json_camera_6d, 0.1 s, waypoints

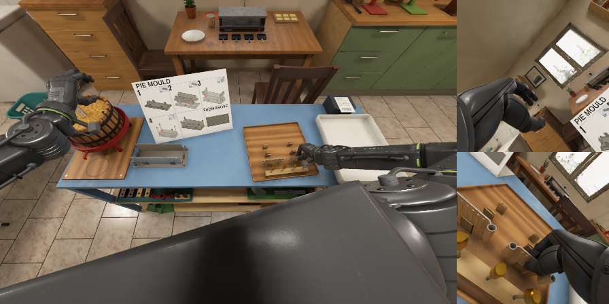R 330 25 730, 0 49 87, -13 -86 49, 0, tips 13 32 105, 20 42 105, 5 43 104, -8 34 53, -17 33 48. L -396 -182 451, -9 -38 92, 6 92 38, 32, tips 13 -17 105, 20 -62 106, 5 -61 105, -8 -34 55, -18 -33 50. Base. Head -16 60. Camera 706, 0 -49 -87
{"right": {"position": [0.330, 0.025, 0.730], "rotation": [-0.992, 0.108, -0.063, -0.125, -0.863, 0.489], "gripper": 0.000, "thumb": [0.013, 0.032, 0.105], "index": [0.020, 0.042, 0.105], "middle": [0.005, 0.043, 0.104], "ring": [-0.008, 0.034, 0.053], "little": [-0.017, 0.033, 0.048]}, "left": {"position": [-0.396, -0.182, 0.451], "rotation": [0.994, -0.090, 0.056, 0.061, 0.921, 0.385], "gripper": 0.032, "thumb": [0.013, -0.017, 0.105], "index": [0.020, -0.062, 0.106], "middle": [0.005, -0.061, 0.105], "ring": [-0.008, -0.034, 0.055], "little": [-0.018, -0.033, 0.050]}, "base": [0.000, 0.000, 0.000], "head": [-0.278, 1.055]}

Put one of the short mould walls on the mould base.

{"right": {"position": [0.330, 0.015, 0.713], "rotation": [-0.993, 0.102, -0.059, -0.117, -0.865, 0.488], "gripper": 0.000, "thumb": [0.015, 0.049, 0.098], "index": [0.018, 0.036, 0.103], "middle": [0.004, 0.039, 0.102], "ring": [-0.008, 0.034, 0.051], "little": [-0.017, 0.033, 0.046]}, "left": {"position": [-0.396, -0.182, 0.450], "rotation": [0.994, -0.090, 0.056, 0.061, 0.921, 0.385], "gripper": 0.032, "thumb": [0.013, -0.017, 0.105], "index": [0.019, -0.063, 0.105], "middle": [0.005, -0.061, 0.105], "ring": [-0.008, -0.034, 0.054], "little": [-0.017, -0.033, 0.050]}, "base": [0.000, 0.000, 0.000], "head": [-0.262, 1.051]}
